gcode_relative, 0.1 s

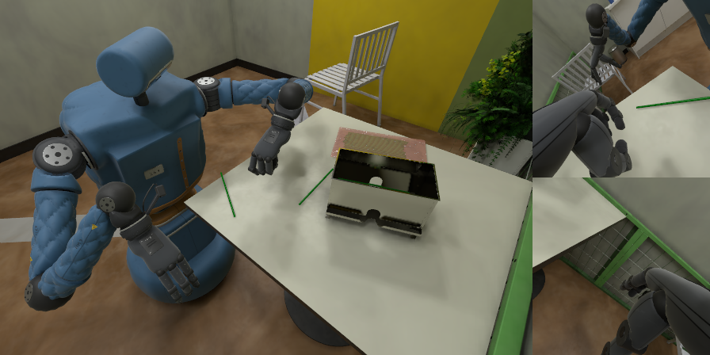R 558 -207 39, 0 0 -100, 100 0 0, 96, tips 17 -13 122, 29 106 123, 6 107 125, -18 107 121. L 535 139 112, 1 0 -100, -9 100 0, 6, tips 17 -30 107, 25 -62 109, 6 -44 75, -13 -40 66. Camera 946 -287 631, -51 53 -68, 74 67 -3

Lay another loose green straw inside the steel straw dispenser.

T2 G91 G1 X-18.9 Y-10.9 Z-8.1 A0.2 B-0.3 C-2.9 S5.7
